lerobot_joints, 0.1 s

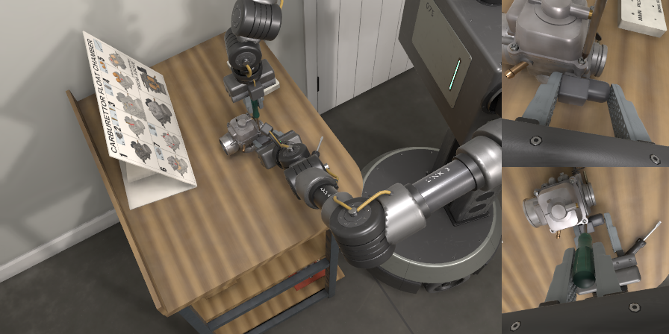R joints 121 9 -120 95 -63 28 74, 537 -99 979, 0 0 -100, -98 -17 0, 18. L joints 85 17 -118 100 -6 -10 -94, 523 -86 834, 19 -79 -58, -97 -24 0, 50. Torso joints 672. Base. Camera 623 654 1989, -3 -50 -86, -96 26 -12
{"right_j1.pos": 120.5, "right_j2.pos": 9.0, "right_j3.pos": -120.2, "right_j4.pos": 94.7, "right_j5.pos": -62.7, "right_j6.pos": 28.2, "right_j7.pos": 74.4, "right_grip.pos": 16, "left_j1.pos": 85.4, "left_j2.pos": 16.7, "left_j3.pos": -118.5, "left_j4.pos": 99.6, "left_j5.pos": -5.6, "left_j6.pos": -9.7, "left_j7.pos": -94.2, "left_grip.pos": 46, "t1.pos": 671.7, "forward.pos": 0.0, "left.pos": 0.0, "turn_left.pos": 0.0}

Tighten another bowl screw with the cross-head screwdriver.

{"right_j1.pos": 123.1, "right_j2.pos": 8.0, "right_j3.pos": -124.5, "right_j4.pos": 96.2, "right_j5.pos": -57.3, "right_j6.pos": 29.2, "right_j7.pos": 45.3, "right_grip.pos": 7, "left_j1.pos": 85.4, "left_j2.pos": 16.6, "left_j3.pos": -118.5, "left_j4.pos": 99.6, "left_j5.pos": -5.5, "left_j6.pos": -9.9, "left_j7.pos": -94.4, "left_grip.pos": 37, "t1.pos": 671.9, "forward.pos": 0.0, "left.pos": 0.0, "turn_left.pos": 0.0}
